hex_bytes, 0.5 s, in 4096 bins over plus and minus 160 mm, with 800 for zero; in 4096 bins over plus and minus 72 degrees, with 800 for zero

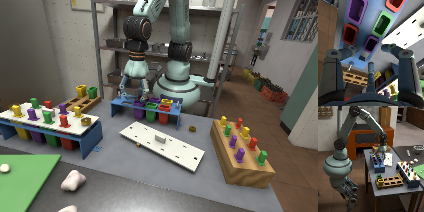R -73 262 596, 0 100 2, -27 2 -96, 56, tips 0 -37 147, 31 18 147, -31 18 147. Base. Camera 383, 4 45 89, 100 -8 0

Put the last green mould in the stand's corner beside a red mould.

35D70B7AD7F3807B19972800800800800800800800800800800800800
